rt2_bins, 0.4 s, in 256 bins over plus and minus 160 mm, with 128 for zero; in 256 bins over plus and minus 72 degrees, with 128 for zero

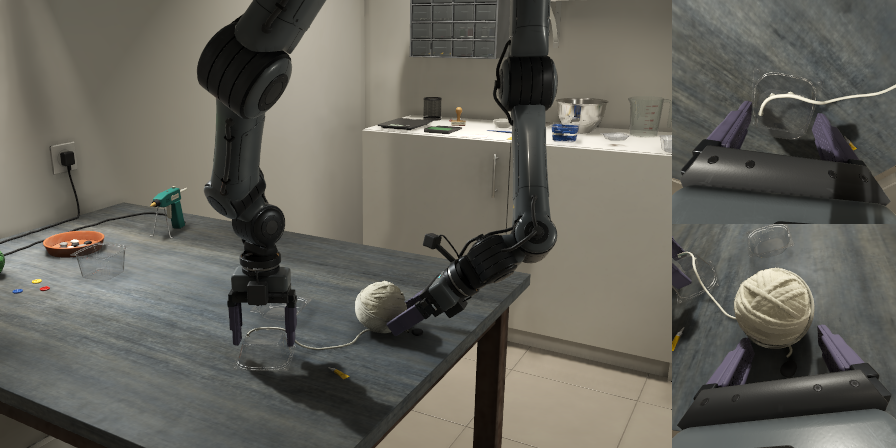R 176 -35 33, 76 12 -64, 16 -99 0, 88. L 339 182 42, 0 0 -100, -89 -46 0, 84. Base. Camera -388 1091 592, 51 -81 -29, -85 -53 -2

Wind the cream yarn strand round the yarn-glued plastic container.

0 129 128 128 128 128 128 16 128 128 128 128 128 128 40 128 128 128
